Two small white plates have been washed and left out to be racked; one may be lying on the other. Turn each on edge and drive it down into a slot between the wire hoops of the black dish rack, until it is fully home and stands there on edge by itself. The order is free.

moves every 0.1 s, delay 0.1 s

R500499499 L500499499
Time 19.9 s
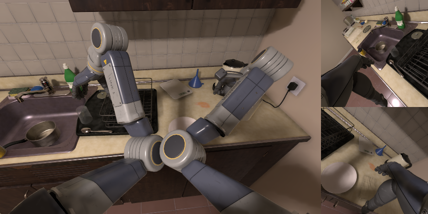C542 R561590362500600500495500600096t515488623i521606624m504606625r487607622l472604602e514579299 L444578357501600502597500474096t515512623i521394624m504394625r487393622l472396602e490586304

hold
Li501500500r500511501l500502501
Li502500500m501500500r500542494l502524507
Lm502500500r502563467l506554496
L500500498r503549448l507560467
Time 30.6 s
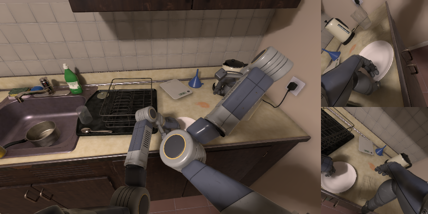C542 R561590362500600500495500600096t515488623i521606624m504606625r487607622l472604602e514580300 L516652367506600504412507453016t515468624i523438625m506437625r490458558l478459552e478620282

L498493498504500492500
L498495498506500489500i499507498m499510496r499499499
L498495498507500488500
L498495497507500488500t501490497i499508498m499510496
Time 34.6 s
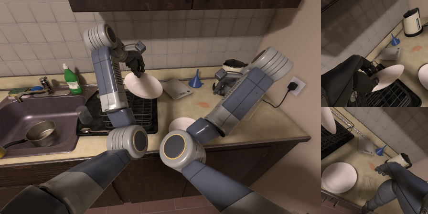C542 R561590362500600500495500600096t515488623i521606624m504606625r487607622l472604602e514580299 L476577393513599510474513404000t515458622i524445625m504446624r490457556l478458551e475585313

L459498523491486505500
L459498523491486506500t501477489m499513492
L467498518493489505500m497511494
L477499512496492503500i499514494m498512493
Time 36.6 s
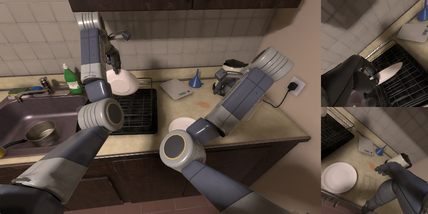C542 R561590362500600500495500600096t515488623i521606624m504606625r487607622l472604602e514580299 L450581405502600492502492400000t515458623i522445624m508446624r490457556l478458551e460571321

L500518494500500499500
L501515499
L500512507
L499510513
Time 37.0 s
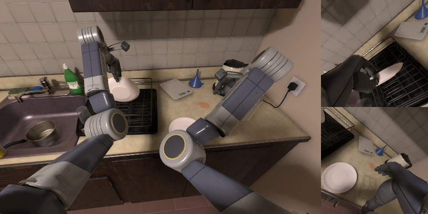C542 R561590362500600500495500600096t515488623i521606624m504606625r487607622l472604602e514580299 L449590404504600492501492400000t515458623i522445624m508446624r490457556l478458551e462578319

L499508516t501477489m497513492
L500509517
L500509516m500514491
L500513513m503515490
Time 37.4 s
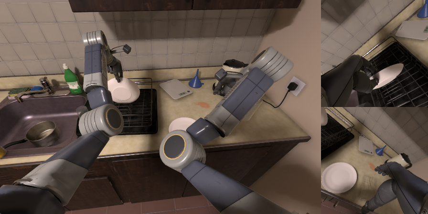C542 R561590362500600500495500600096t515488623i521606624m504606625r487607622l472604602e514580299 L449595412504600492501492400000t514458622i522445624m501446624r490457556l478458551e458574321

L499515509
L499515506
L499515503t500478490i498515493m498513492
L500514501
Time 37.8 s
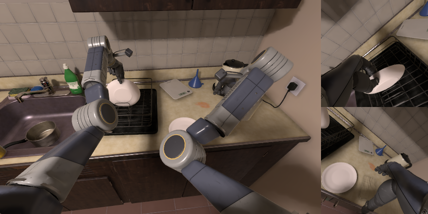C542 R561590362500600500495500600096t515488623i521606624m504606625r487607622l472604602e514580299 L449601417504600492501492400000t515458623i522445624m508446624r490457556l478458551e455571322

L501513499
L501511498
L501511497
L501514496
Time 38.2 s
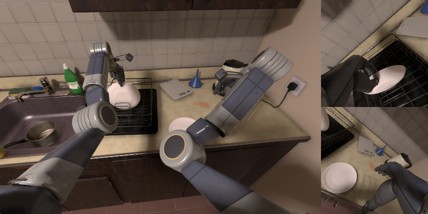C542 R561590362500600500495500600096t515488623i521606624m504606625r487607622l472604602e514580300 L449606418504600492501492400000t515458622i521444624m507445624r490457556l478458551e455574321

hold
L500514498498501500500t504474487i499513495m499512494
L500514499
hold
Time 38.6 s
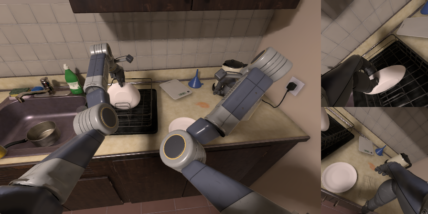C542 R561590363500600500495500600096t515488623i521606624m504606625r487607622l472604602e514580301 L449606418504600494501494400000t515458622i522444624m507445623r490457556l478458551e454575322

hold
L500508497t502483493i499509496m498509496
L500502497t500496498i500502499m499502499
L500502498t500501500i500499500m500499500
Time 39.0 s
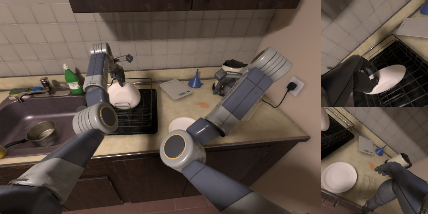C542 R561590363500600500495500600096t515488623i521606624m504606625r487607622l472604602e514580300 L449606418504600493501493400000t516457622i522443625m509444624r490457556l478458551e454574322

L500502498t500502500i499498500m500498500
L501501497t499503500i499497500m501497500
L501499497t499506501i500495500m500495500r500500501l500500501
L501490498t499512501i501494500m499492500r500502504l500502504
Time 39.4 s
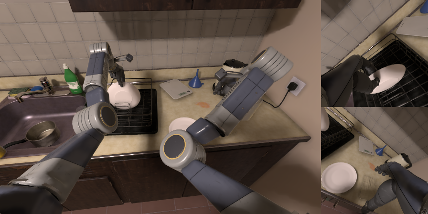C542 R561590362500600500495500600096t515488623i521606624m504606625r487607622l472604602e514580299 L449606417504600492500492400004t516460622i522441625m509442624r490457556l478458551e455574321

L500482498t499514502i501495500m499494501r500501503l500501503
L500476495502500500500t499512502m498496501r500501506l501502505
L501474493504500500500t500504501i501498501r500500504l500500503
L501479492505500500500t500499500r500500503l500500503
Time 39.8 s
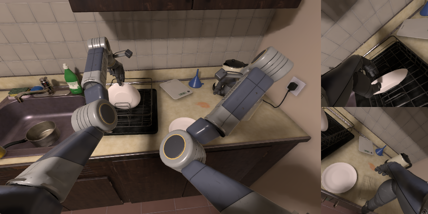C542 R561590362500600500495500600096t515488623i521606624m504606625r487607622l472604602e514580299 L449600417504600493500493400025t515474624i523434625m507434625r490459560l478460555e455572321

L501486492504500500500r500500502
L501493494502500500500r500500502l501500501
Ll501500501
Lr500501501
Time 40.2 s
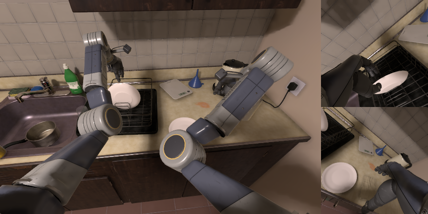C542 R561590362500600500495500600096t515488623i521606624m504606625r487607622l472604602e514580299 L449593415504600499500499400026t515474624i524433626m506434625r490459564l478460558e458575321

Lr500501501l500501501
hold
Lr500500501
L500499498l501500501
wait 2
L507500491502503499500t500502500i500498499m500497500
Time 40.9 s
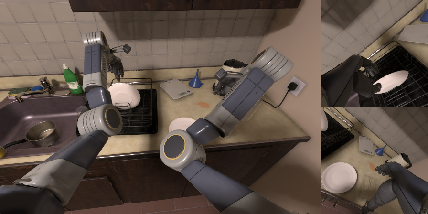C542 R561590362500600500495500600096t515488623i521606624m504606625r487607622l472604602e514580299 L449593415504600499501499400025t515474624i524433626m506434625r490460566l479461560e458575321

L516501484505507498500
L526501477507510497500i500498500
L531501472509512496500e525531484
L534502470509514495500
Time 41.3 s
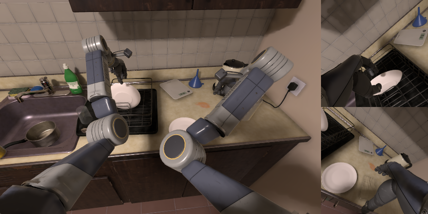C542 R561590362500600500495500600096t515488623i521606624m504606625r487607622l472604602e514580299 L455594409507600505491506401030t515475624i524431625m506431625r490460566l479461560e464584317

L534502470509514495500
L533502470509514495500
L534503470509514495500
L534503470509514495500
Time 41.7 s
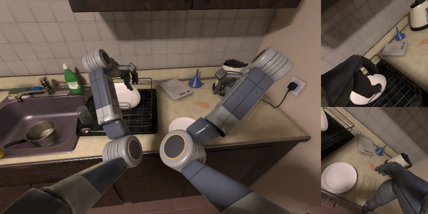C542 R561590362500600500495500600096t515488623i521606624m504606625r487607622l472604602e514579299 L470594397517597517472521406030t515476624i524431626m506431625r490460566l479461560e473598308

L534503470509514495500
L534505471509515495500
L533508471509515495500
L534513471509515496500
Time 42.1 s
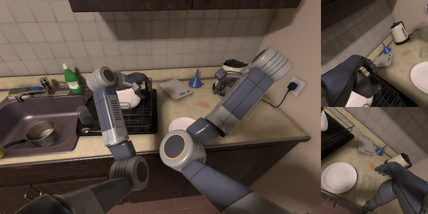C542 R561590362500600500495500600096t515488623i521606624m504606625r487607622l472604602e514579299 L485596384528592526455537419030t515476624i524431626m506431625r490460566l479461560e477609297

L534519472508515497500e503521471
L532526475507514498500
L530532478505513499500
L525539483503512500500
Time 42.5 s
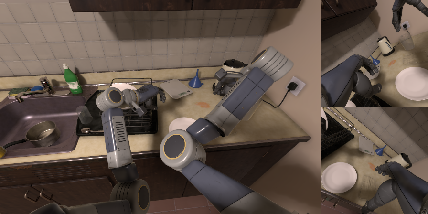C542 R561590362500600500495500600096t515488623i521606624m504606625r487607622l472604602e514580300 L500604373539587530440549436030t515476624i524431626m506431625r490460566l479461560e478619283

L520544488502510502500
L515547492501508503500
L513548494500507504500
L511547496499506504500e497505491
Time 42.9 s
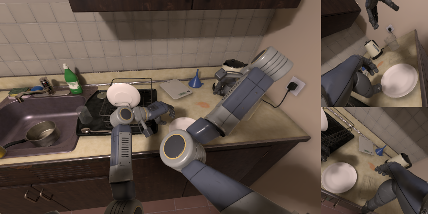C542 R561590362500600500495500600096t515488623i521606624m504606625r487607622l472604602e514580300 L510623367541587527430549448030t515476624i524431626m506431625r490460566l479461560e473626274

L510544496499505503500e499503493
L508534496500504503500
L505522497500503502500
L503510498500501501500
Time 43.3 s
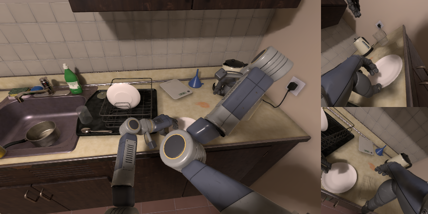C542 R561590362500600500495500600096t515488623i521606624m504606625r487607622l472604602e514579300 L514643365538590523424545453030t515476624i524431626m506431625r490460566l479461560e471627270

hold
hold
hold
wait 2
L499499500
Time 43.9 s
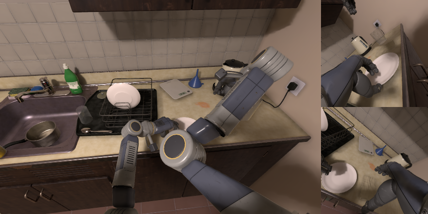C542 R561590362500600500495500600096t515488623i521606624m504606625r487607622l472604602e514580300 L515645365538590522423544454030t515476624i524431626m506431625r490460566l479461560e471628270

hold
hold
L500499499
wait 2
L501502500498500503500
L502506501497500506500
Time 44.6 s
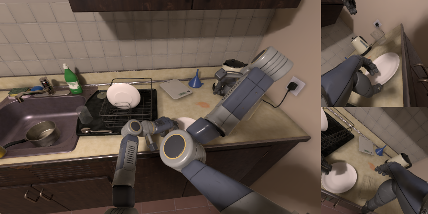C542 R561590362500600500495500600096t515488623i521606624m504606625r487607622l472604602e514580300 L515645365538590522423544454030t515476624i524431626m506431625r490460566l479461560e471628270

L504509501495500508500
L505511501494500510500
L504511502494500511500
L504510502495500509500
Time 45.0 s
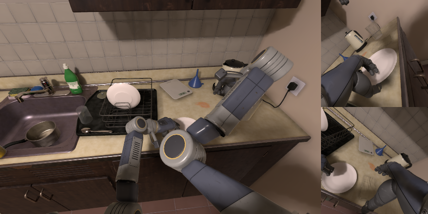C542 R561590362500600500495500600096t515488623i521606624m504606625r487607622l472604602e514580300 L516649366527595516418531451030t515476624i524431626m506431625r490460566l479461560e473626273

L505508502497500505500
L505506501499500502500
L503504500
hold
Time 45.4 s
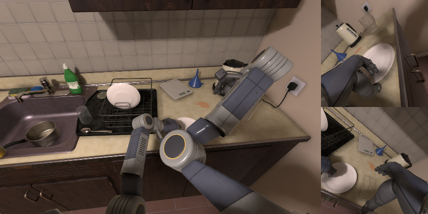C542 R561590362500600500495500600096t515488623i521606624m504606625r487607622l472604602e514580299 L518654367518598510416521450030t515476624i524431626m506431625r490460566l479461560e475623277

L500500499
hold
Lt500496500i500505500m500504500
Li500506500m500505500
Lt500496500i500506500m500505500
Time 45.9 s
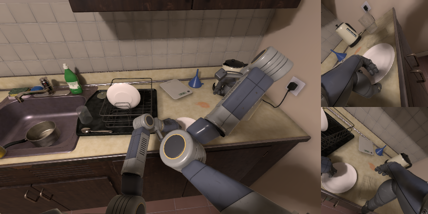C542 R561590362500600500495500600096t515488623i521606624m504606625r487607622l472604602e514580300 L518654367518598511416521450028t515475624i524432626m506432625r490460566l479461560e475623277

Lt500496500i500506500m500505500
Li500506500m500505500
Lt500497500m500505500
Lt500502500i500500499m500505500
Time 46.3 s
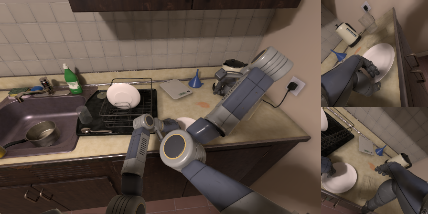C542 R561590362500600500495500600096t515488623i521606624m504606625r487607622l472604602e514580300 L518654367518598511416521450017t515470624i524439626m506438625r490460566l479461560e475623277

Lt501493498i499505498m500503498r500500499l500500499
Lt501491498r500500498l500500498
L500500499i499505499m500501499r500500497
Lt501491498m500502499l500500498
Lt500491498i499505499m499503499r500500498
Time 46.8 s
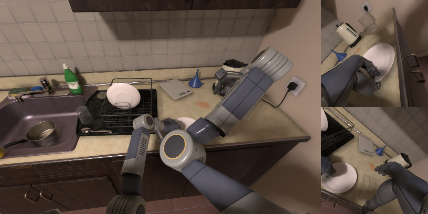C542 R561590362500600500495500600096t515488623i521606624m504606625r487607622l472604602e514580300 L518654367518598511416521450014t515469624i524442625m507440625r490460564l478461558e475623277

Lt500490497i499506498m499504498l501500498
Lt501489497m499505498r500499498
Lt501487496i499507498l500499499
L500500500
L500499500t502485496i499507498m500506498r500500499l500500499
L500495499501500500500
L500491498502500498500t502483495i498508497m500508497r500500499
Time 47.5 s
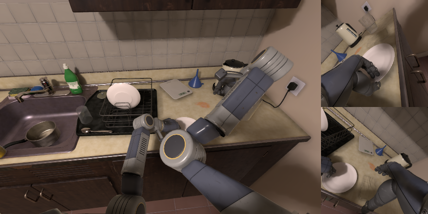C542 R561590362500600500495500600096t515488623i521606624m504606625r487607622l472604602e514580300 L518654368518598511416521450013t515469624i524443625m506440625r490459561l478460555e475623277

L500492498504500494500i498509496r500499499l500500499
L498494498506500490500t501483494i498512496m499510496r500499499
L497495497507500488500t501484494m499511495r500499499
L497494498507500488500i498512495r500500499l501499499
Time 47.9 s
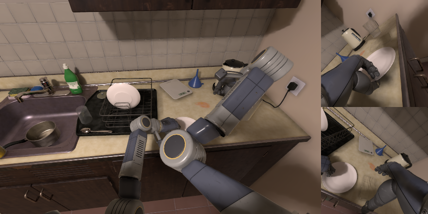C542 R561590362500600500495500600096t515488623i521606624m504606625r487607622l472604602e514579300 L518651367527595517418532452007t515464623i524443625m506441625r490458560l478460554e474625274

L498494498507500488500t501484494i498512495m499510495r500500499
L498494498507500488500t501483494i497512495m499511495r500500499
L498495498507500488500t502482493m500512494
L498495498507500489500t502482493i497512495m500513493r500500499l500500499
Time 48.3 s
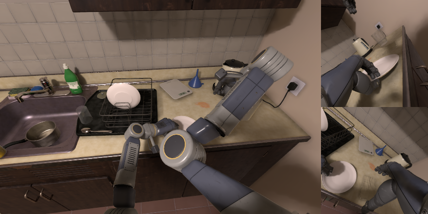C542 R561590362500600500495500600096t515488623i521606624m504606625r487607622l472604602e514579300 L518648367545586526426552456002t515462622i524446625m505443625r490458559l479459553e471628269

L499496498506500491500t502481492i497514494m499514492
L499497498504500494500
L499498499502500497500t503478491i498515494m499510495r500499499
hold
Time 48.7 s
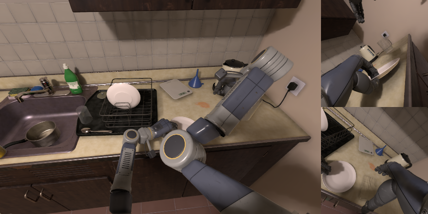C542 R561590362500600500495500600096t515488623i521606624m504606625r487607622l472604602e514579300 L518646367556576533435565461000t514461622i521447625m506447623r490458558l479459552e469629267

Lt504476489i497516492m499511494r499499499l500499499
Lt503474488m499512493r499500499
hold
hold
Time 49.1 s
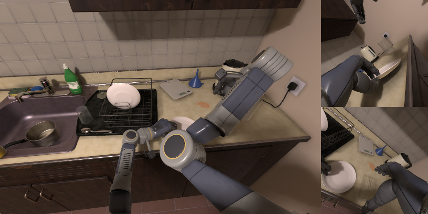C542 R561590362500600500495500600096t515488623i521606624m504606625r487607622l472604602e514580300 L518646367557575533435566461000t515461623i525448625m505447624r490457557l478458552e469629266

L501499498
hold
hold
hold
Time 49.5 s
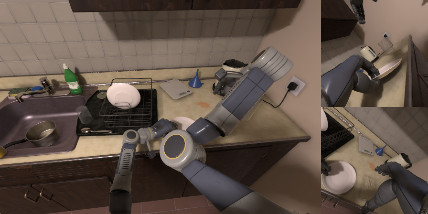C542 R561590362500600500495500600096t515488623i521606624m504606625r487607622l472604602e514580300 L518646367556575533435566462000t515461623i525448625m507447624r489457557l478458551e469629266

L501488499
L502474500499500501500e507496505
L504462501499500502500e511494510
L504455501498500503500e511492513
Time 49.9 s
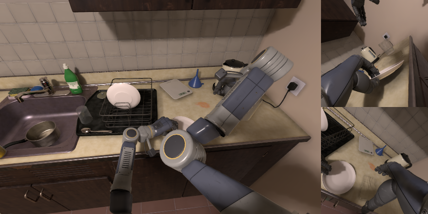C542 R561590362500600500495500600096t515488623i521606624m504606625r487607622l472604602e514580299 L519641367556576533435565461000t515461622i525449624m507447624r489457557l478458551e470629267

L502450502497498503500e512490516
L499448503496496503500t504476489i494516492m498515492r500499499
L495447503495493503500
L491446503494490502500m498518489
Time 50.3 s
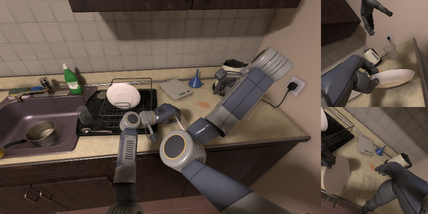C542 R561590362500600500495500600096t515488623i521606624m504606625r487607622l472604602e514580299 L519621369551580531433560456000t513459622i526449624m507443626r489457557l478458551e475625273

L490446503493488502500
L489447504493488503500t507477490m499519488e520474526
L486450506492487504500
L481454507491486504500
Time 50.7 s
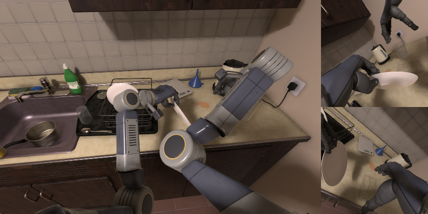C542 R561590362500600500495500600096t515488623i521606624m504606625r487607622l472604602e514580299 L515598371542586530439551440000t513459622i527450624m506443626r490457556l478458551e482616283

L474461509491486504500
L470469510491486505500
L466478511490486505500t508476489i492515492
L462484512490486505500
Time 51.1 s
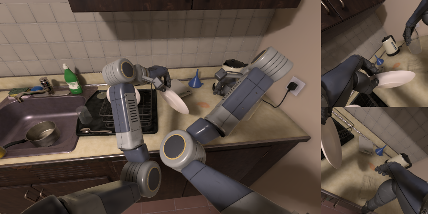C542 R561590362500600500495500600096t515488623i521606624m504606625r487607622l472604602e514580299 L504581375529592525451537421000t513460622i527450624m505444625r490457556l478458551e486603296

L459490514491486505500
L458495514491486505500i494518491e488480520
L456498514490486506500e487480519
L456498515490487506500m500515491
